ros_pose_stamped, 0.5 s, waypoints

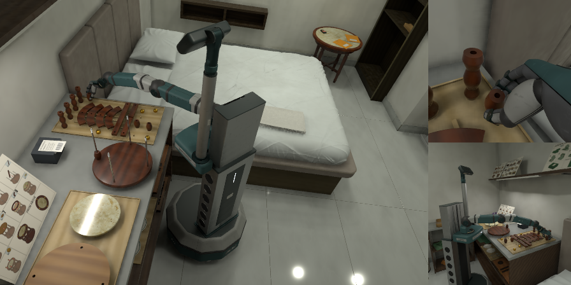R 825 361 830, 7 47 -88, 99 -16 0, 29, tips 15 24 124, 24 67 125, 6 68 125. Base. Camera -781 835 2048, 49 -51 -71, -63 -77 11
pose: {position: {x: 0.8248, y: 0.3611, z: 0.8301}, orientation: {x: -0.738, y: -0.629, z: -0.184, w: 0.158}}
gripper: {position: 0.0287}
thumb: {thumb_x: 0.0154, thumb_y: 0.0237, thumb_z: 0.1245}
index: {index_x: 0.0238, index_y: 0.0669, index_z: 0.1252}
middle: {middle_x: 0.0062, middle_y: 0.0678, middle_z: 0.1252}
base: {forward: 0.0000, left: 0.0000, turn_left: 0.000}

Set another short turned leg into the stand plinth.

pose: {position: {x: 0.8245, y: 0.3609, z: 0.9547}, orientation: {x: -0.740, y: -0.628, z: -0.184, w: 0.157}}
gripper: {position: 0.0139}
thumb: {thumb_x: 0.0164, thumb_y: 0.0357, thumb_z: 0.1215}
index: {index_x: 0.0228, index_y: 0.0602, index_z: 0.1235}
middle: {middle_x: 0.0062, middle_y: 0.0626, middle_z: 0.1232}
base: {forward: 0.0003, left: 0.0000, turn_left: 0.000}
